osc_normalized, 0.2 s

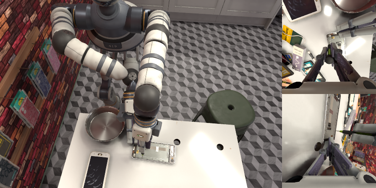R 579 156 23, 82 11 -55, 55 8 83, 0. L 629 195 89, 15 0 -99, -96 25 -15, 10. Camera 891 196 745, -59 -3 -81, -8 100 2

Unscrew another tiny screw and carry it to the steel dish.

[0.000, 0.000, 0.000, 0.000, 0.000, 0.000, 1.00, 0.004, 0.003, 0.001, -0.094, -0.007, 0.650, 1.00]
